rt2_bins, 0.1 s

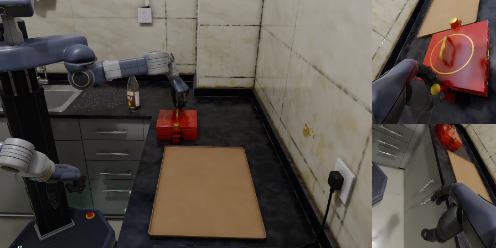R 510 -29 91, -1 0 -100, -34 94 0, 63, tips 15 8 124, 24 85 125, 7 85 125, -10 40 66, -21 39 60. L 145 643 87, 0 0 -100, -100 -2 0, 15, tips 21 -31 124, 25 -62 126, 6 -61 125, -10 -42 57, -21 -41 52. Base. Camera 1284 -180 684, -71 54 -45, 61 79 0

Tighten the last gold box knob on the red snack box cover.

0 128 128 128 128 128 128 88 128 128 128 128 128 128 128 128 128 128 128 128 128 128 128 128 128 128 128 128 128 251 130 137 131 129 123 130 128 124 130 128 128 128 128 128 128 128 128 128
